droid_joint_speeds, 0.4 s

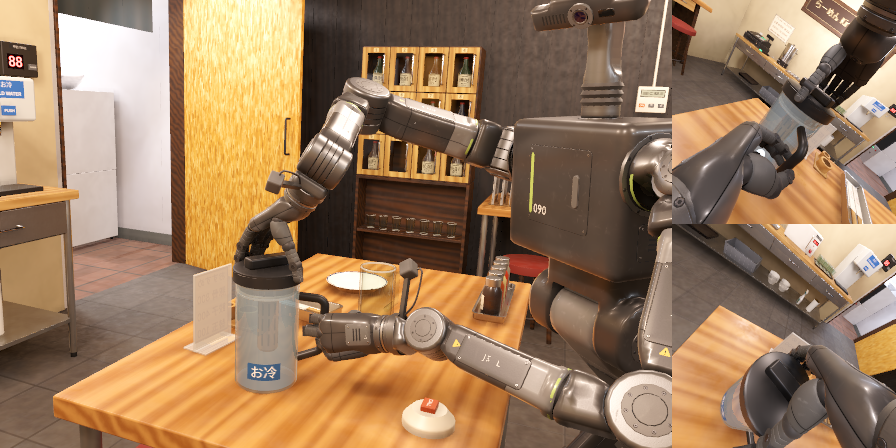R joints 112 19 -116 89 -104 88 -60, 558 -135 204, -2 2 -100, 62 -78 -3, 96, tips 16 -17 121, 21 114 119, 4 112 123, -12 107 121, -28 103 103. L joints 33 23 -61 102 4 -22 112, 462 -105 114, 6 -95 -29, -100 -6 0, 9, tips 15 -36 124, 23 -59 125, 5 -61 125, -10 -40 62, -21 -40 56. Torso joints 252. Base. Camera 740 802 483, -30 -93 -20, -95 30 4

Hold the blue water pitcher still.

[-0.21, -0.40, 0.10, -0.91, 0.55, 0.66, 0.92, 0.00, 0.000, 0.000, 0.000, 0.000, 0.000, 0.000, 0.000, 0.000, 0.000, 0.000, 0.000, 0.000, 0.000, 0.000, 0.000, 0.00, 0.00, 0.00, 0.00, 0.00, 0.00, 0.00, 1.00, 0.000, 0.000, 0.000, 0.000, 0.000, 0.000, 0.000, 0.002, 0.000, 0.000, -0.001, -0.008, -0.001, -0.001, -0.006, 0.000, 0.000, 0.000, 0.000]
